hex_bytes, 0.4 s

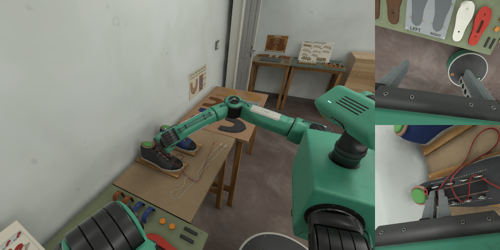R -170 686 839, -38 73 58, 64 65 -40, 6. L -103 450 117, 0 100 0, 41 0 91, 110. Base. Camera 817, -1 54 84, 100 2 0

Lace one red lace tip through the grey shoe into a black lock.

7CD8037E5800800800FEF800800800800800800000800800800
